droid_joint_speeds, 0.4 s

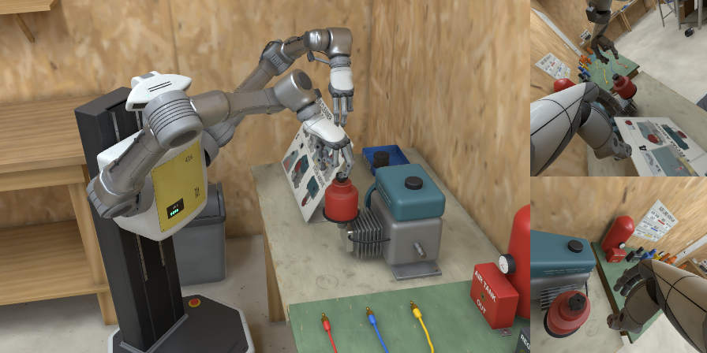R joints 134 36 -93 101 97 -79 100, 588 84 324, 1 -1 -100, 99 -15 1, 46, tips 14 20 134, 26 81 135, 6 81 135, -11 43 71. L joints 122 107 -86 116 134 -76 -15, 460 372 328, 0 0 -100, -57 82 0, 65, tips 12 -10 134, 26 -91 135, 7 -91 135, -11 -44 71. Torso joints 533. Base. Camera 1143 -1070 1045, -48 72 -50, 85 53 -5

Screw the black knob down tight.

[-0.23, 0.69, 0.08, 0.44, -0.17, 0.34, -0.78, 0.56, 0.000, 0.000, 0.000, 0.000, 0.000, 0.000, 0.000, 0.000, 0.000, 0.000, 0.000, 0.000, 0.00, 0.01, 0.00, 0.00, 0.00, 0.00, -0.01, 0.37, 0.000, 0.000, 0.000, 0.000, 0.000, 0.000, 0.000, 0.000, 0.000, 0.000, 0.000, 0.000, 0.002, 0.000, 0.000, 0.000]
